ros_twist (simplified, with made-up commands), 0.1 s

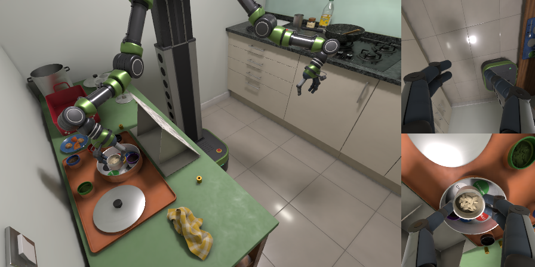R 412 -661 973, 0 0 -100, -53 -85 0, 50, tips 0 -34 145, 12 34 147, -12 33 147. L 630 358 975, 0 0 -100, -31 -95 0, 60, tips 0 39 145, 12 -38 147, -12 -38 147. Base. Camera 1124 -684 1627, -62 41 -67, 60 80 -6

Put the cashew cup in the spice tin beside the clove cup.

right_twist: {linear: {x: 0.025, y: 0.047, z: 0.001}, angular: {x: -0.01, y: -0.01, z: 0.57}}
right_gripper: {position: 0.035}
right_thumb: {thumb_x: 0.000, thumb_y: 0.000, thumb_z: 0.000}
right_index: {index_x: 0.000, index_y: 0.000, index_z: 0.000}
right_middle: {middle_x: 0.000, middle_y: 0.000, middle_z: 0.000}
left_twist: {linear: {x: 0.000, y: 0.000, z: 0.000}, angular: {x: 0.00, y: 0.00, z: 0.00}}
left_gripper: {position: 0.060}
left_thumb: {thumb_x: 0.000, thumb_y: 0.000, thumb_z: 0.000}
left_index: {index_x: 0.000, index_y: 0.000, index_z: 0.000}
left_middle: {middle_x: 0.000, middle_y: 0.000, middle_z: 0.000}
cmd_vel: {linear: {x: 0.000, y: 0.000}, angular: {z: 0.00}}
